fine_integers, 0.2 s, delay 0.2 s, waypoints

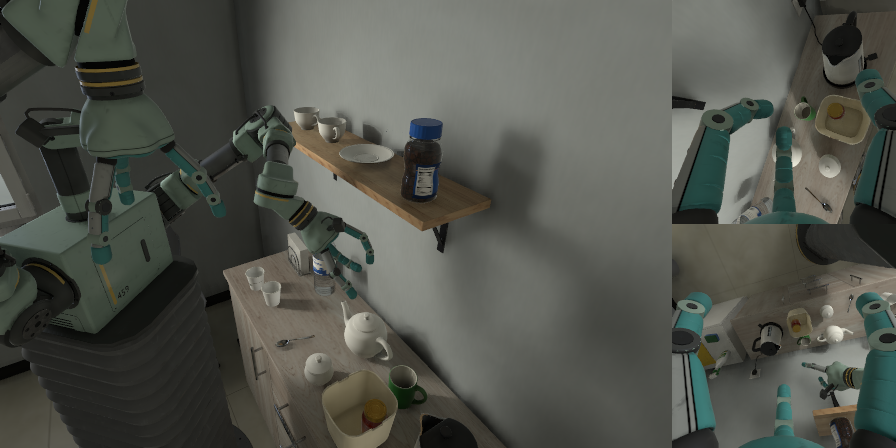R 406 -218 774, 0 0 -100, 0 100 0, 142, tips 0 -82 147, 71 41 147, -71 41 147. L 624 81 520, 74 5 -67, -3 -99 -10, 66, tips 0 81 146, 18 -11 147, -18 -11 146. Camera 737 -566 1008, -22 84 -51, 97 25 0
40634,-21760,77442,-41,-31411,-32,14210,0,-8181,14668,7069,4080,14674,-7069,4079,14675,62415,8105,51994,-28013,1017,-12323,6587,0,8105,14576,1794,-1056,14670,-1808,-1052,14647

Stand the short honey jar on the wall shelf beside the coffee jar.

40604,-21724,77435,-41,-31417,-27,14210,0,-8180,14669,7068,4079,14675,-7068,4079,14675,63993,6956,40649,-28128,1151,-12197,6726,0,8110,14572,1766,-1155,14662,-1744,-1044,14608
